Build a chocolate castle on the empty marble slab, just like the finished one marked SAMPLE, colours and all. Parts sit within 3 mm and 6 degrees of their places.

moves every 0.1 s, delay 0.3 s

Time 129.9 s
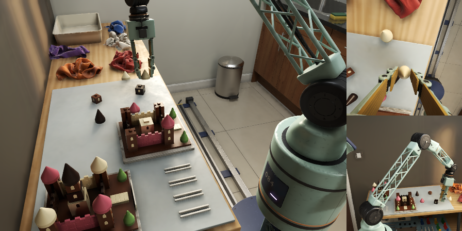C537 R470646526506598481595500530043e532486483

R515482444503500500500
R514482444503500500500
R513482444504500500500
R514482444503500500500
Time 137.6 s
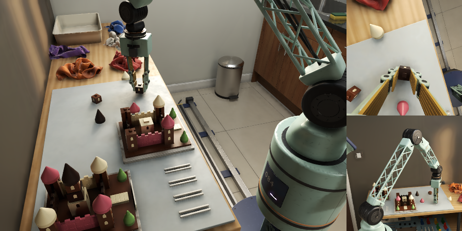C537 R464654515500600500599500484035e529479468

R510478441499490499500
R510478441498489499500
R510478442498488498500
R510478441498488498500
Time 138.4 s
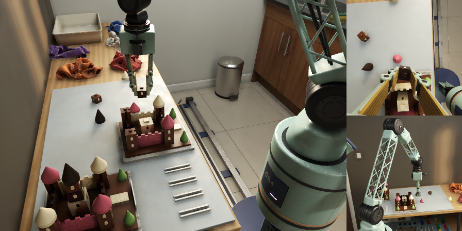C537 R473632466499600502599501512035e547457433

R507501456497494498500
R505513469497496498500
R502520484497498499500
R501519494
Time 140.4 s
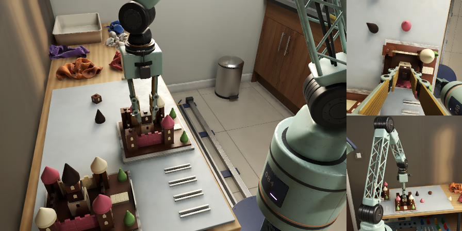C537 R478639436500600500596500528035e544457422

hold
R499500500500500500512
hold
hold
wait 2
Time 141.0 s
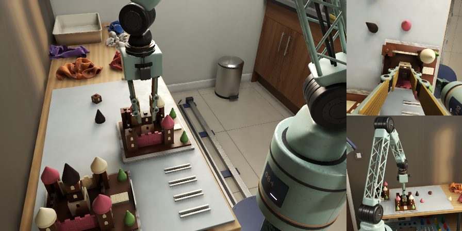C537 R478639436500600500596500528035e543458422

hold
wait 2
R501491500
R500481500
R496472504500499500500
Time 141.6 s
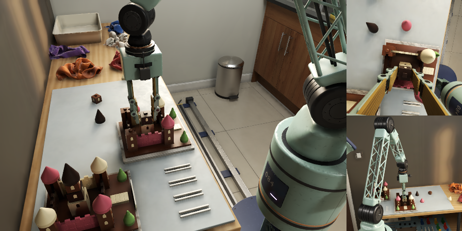C537 R478639436500600500596500528048e543458422

R490471510500498500497
R481479520500496499500
R471491529500494499500
R463505537500491499500
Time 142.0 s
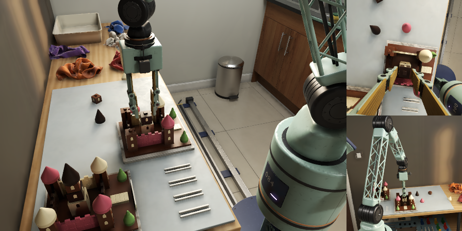C537 R476630437500600500596500529048e551454422

R461511541500488500500
R458516543501487501500
R458517543501486501500
R459517543501486501500
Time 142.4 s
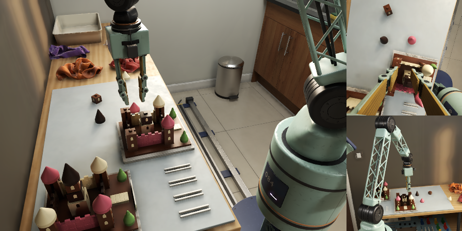C537 R463627451501600499592500540045e540460430

R458518543502486502500
R458517542502486503500
R458517542502486502500
R459517543502487502500
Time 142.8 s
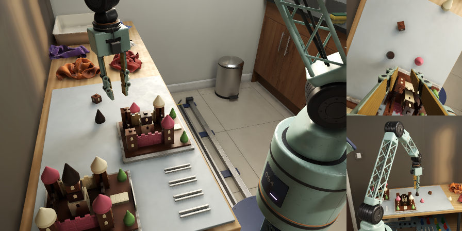C537 R445634469502600498581499558045e524473442

R460517542502489503500
R465519537502491503500
R472520529502494502500
R482518517502497502500
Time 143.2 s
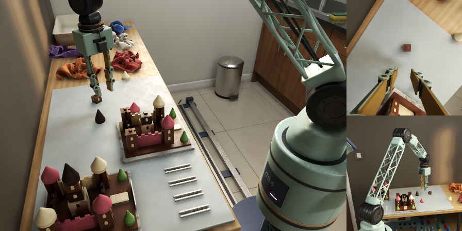C537 R426641487502600498568500574045e510488453

R492515508
hold
R500503501
R500500500
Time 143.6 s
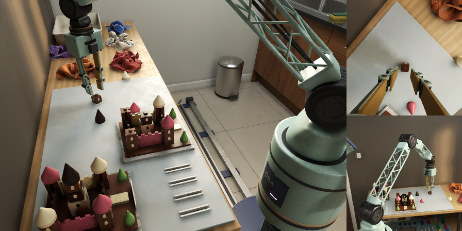C537 R416648498502600498562500579045e503498458

hold
hold
hold
R500506500
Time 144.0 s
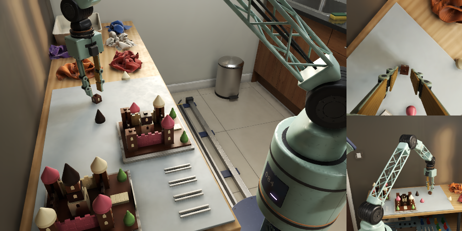C537 R415650498501600500562500579045e503497458

R501513501
R501519501
R500519500
R500514500
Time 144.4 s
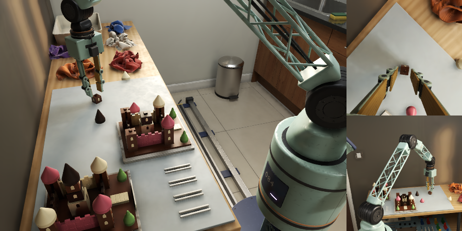C537 R416651498500600500562500579045e502498459

R500509500
hold
hold
hold
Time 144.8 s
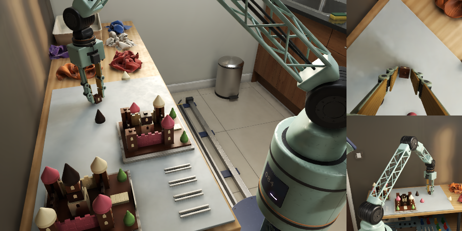C537 R416658498501600500562500579045e500502460

R500500500500500500483
hold
hold
hold
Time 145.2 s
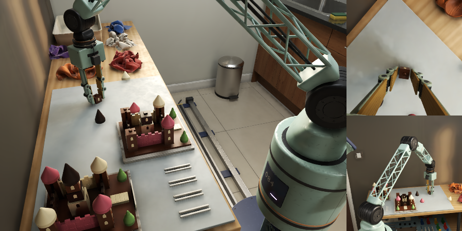C537 R416659498500600500562500579045e500502460

hold
hold
hold
hold
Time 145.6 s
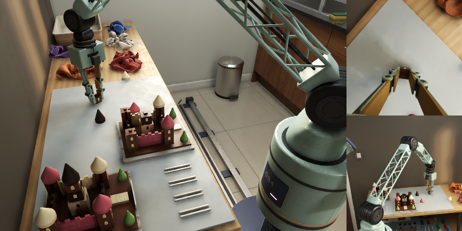C537 R416659498500600500562500579030e500502460

R500501500
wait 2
R502492498
R506484494
R517477483500503501500
R527477472500506500500
R534476465500508499500
R535479463500510499500
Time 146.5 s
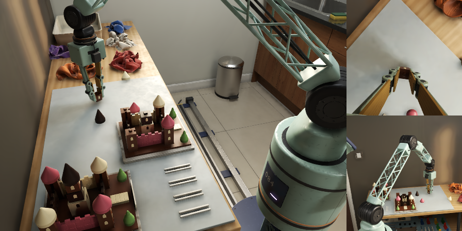C537 R419654495500600500563500577030e504495457

R536480463499511499500
R536479463499512498500
R536479463498512498500
R536479463498512498500
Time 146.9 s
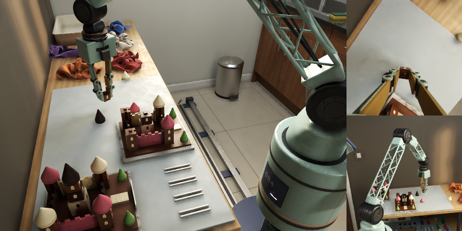C537 R435644479498600501574501567030e517479446

R536479464498513498500
R535481462498513497500
R536480463499512497500
R536480463499511498500
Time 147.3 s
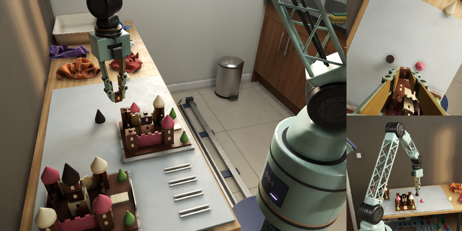C537 R451635463498600501586501552030e531466436

R536479464498510498500
R534481465498509498500
R529487470498507497500
R524494475498505497500
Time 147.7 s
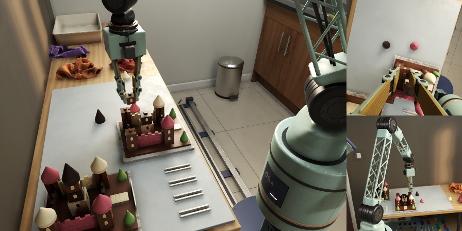C537 R467626447498600502593501536030e547456425

R514504485498503498500
R506511493
R501512499
R500508500
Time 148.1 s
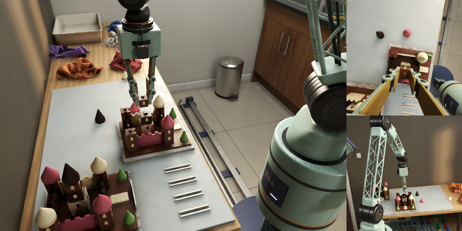C537 R478623436499600501596501528030e556451419

R500504500
hold
hold
hold
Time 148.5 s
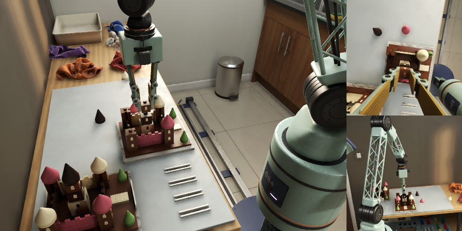C537 R478627436500600500596500528030e553453420

hold
R499502501
R499504501
R499506501
R500505500
R500505500
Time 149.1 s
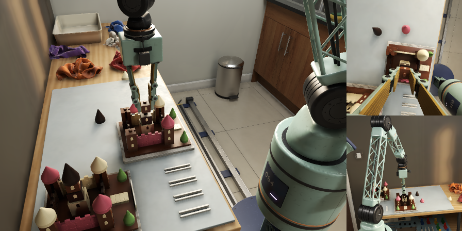C537 R478628436500600500596500528030e552453421

R500505500
R500504500
hold
hold
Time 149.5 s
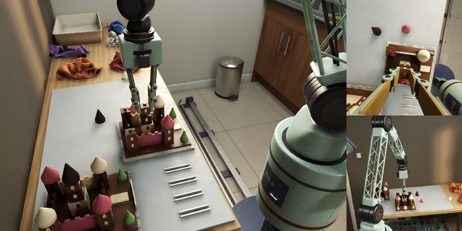C537 R478630436500600500596500528030e550454421

hold
R500500500500500500512
hold
hold
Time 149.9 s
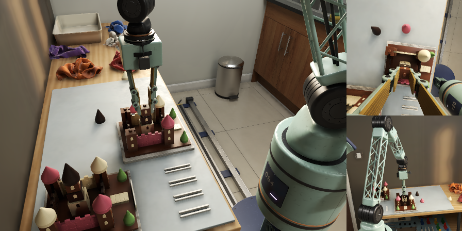C537 R478631436500600500596500528030e550454421

hold
hold
hold
R500491500
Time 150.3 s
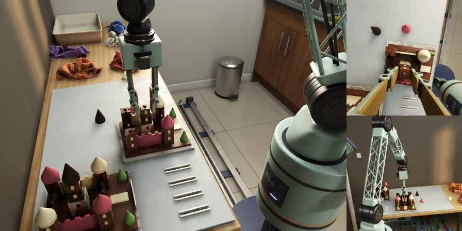C537 R478631436500600500596500528042e550454421

R499482502
R498478508
R493482517500500500516
R489495529
R484510541
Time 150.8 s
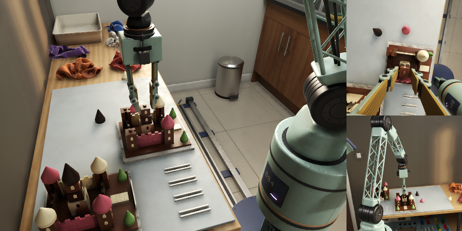C537 R477624438500600500596500528042e555452421

R482524548
R482529550
R481532550
R482532549
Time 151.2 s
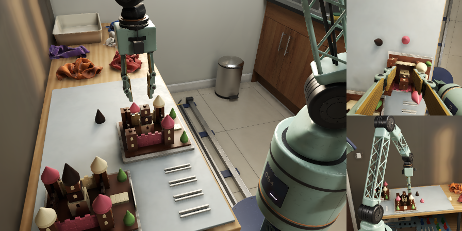C537 R471627454501600499596500528058e547456430

R484530543
R488528534
R493523520
R497517509
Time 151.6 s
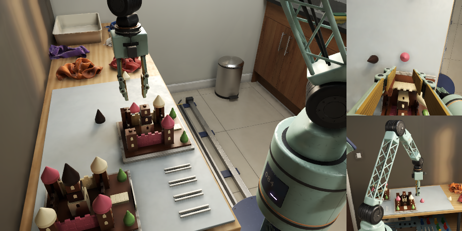C537 R463641475501600498596499528058e533467444

R499508502
hold
hold
R500507500
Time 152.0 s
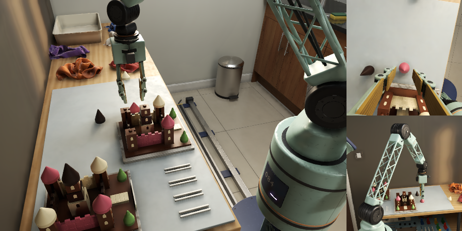C537 R461648480501600499596500528058e528472449

R499516501
R499524501
R500525500
R501520500
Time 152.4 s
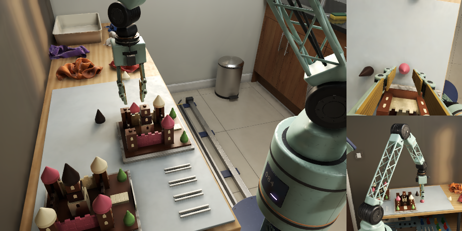C537 R461651481500600500596500528058e526474450

R500512500
hold
hold
hold
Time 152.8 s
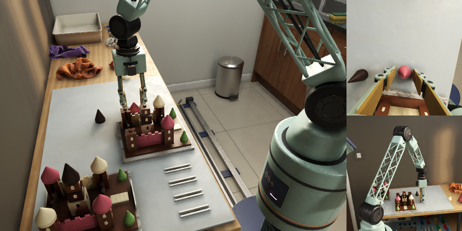C537 R461660481500600500596500528058e521478452

R500500500500500500482
hold
hold
hold
hold
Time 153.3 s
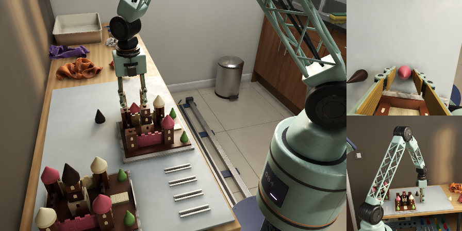C537 R461660481500600500596500528057e521478452

hold
R500501500
hold
hold
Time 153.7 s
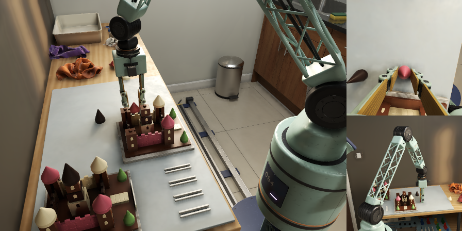C537 R461660481500600500596500528042e521478452

hold
R500492499
R500480498
R499464489
R498455479
R497454466
R496459457
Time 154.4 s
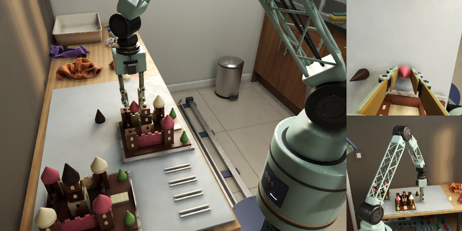C537 R461654480500600500596500528042e526473448

R495465452
R495470453
R496480461
R497490471
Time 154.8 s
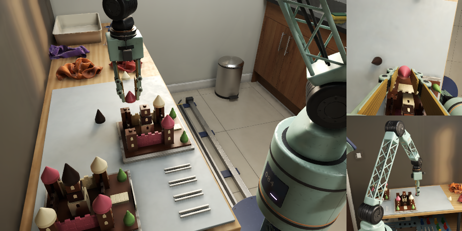C537 R459635464499600501596500528042e537463434

R498502483
R499511493
R500512498
R501508500
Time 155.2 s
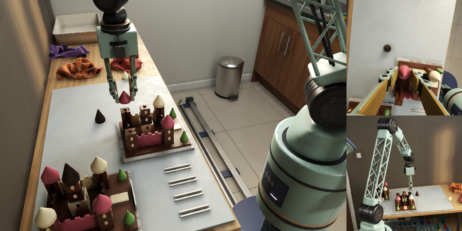C537 R458627448500600502596500528042e539460426

R501503500
hold
hold
hold
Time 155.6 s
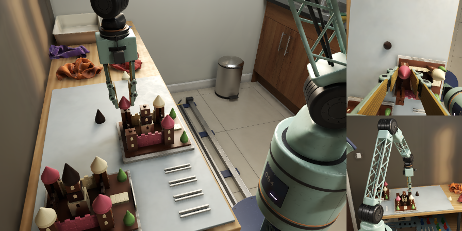C537 R458631447500600500596500528042e537462427

R499501500
R499503500
R499505501
R500505501
R500505500
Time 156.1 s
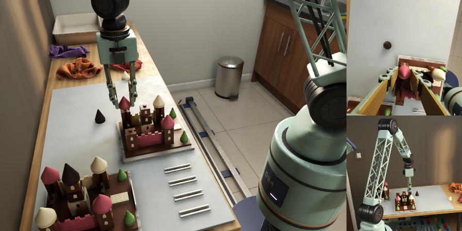C537 R458632447500600500596500528042e536462427

R500505499
R500505500
R500505500
hold
